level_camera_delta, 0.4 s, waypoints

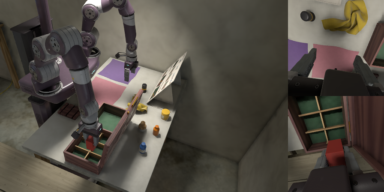R -156 858 633, 0 100 0, 94 0 -35, 39. L -2 849 1169, 1 100 0, -36 0 -93, 94. Base. Camera 1060, 7 66 75, 99 -11 0

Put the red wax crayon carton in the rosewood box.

R499568497499500500494 L500500500 B500500500
